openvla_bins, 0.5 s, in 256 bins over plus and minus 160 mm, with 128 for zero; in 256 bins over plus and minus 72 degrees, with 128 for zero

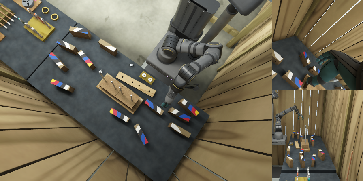R 166 52 926, 0 19 98, -60 79 -15, 54, tips 12 6 105, 18 73 105, 3 72 105. Base. Camera 1296, 0 -19 -98

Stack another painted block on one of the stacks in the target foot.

127 127 128 128 128 128 172 128 128 128 128 128 128 128 128 128 114 44 128
